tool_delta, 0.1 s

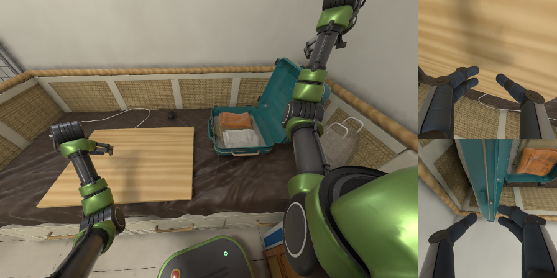R 464 176 693, 8 82 56, -99 14 -7, 35, tips 0 -26 145, 12 26 147, -12 26 146. L -525 559 441, 17 90 40, -97 22 -8, 30, tips 0 24 145, 12 -23 146, -12 -23 146. Base. Head -18 46. Camera 701, 0 72 69, 100 0 0

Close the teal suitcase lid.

R503494514489499507490t500507498i500494499m500494499 L500500500500500500501t500501500i500500500m500500500 B500500500
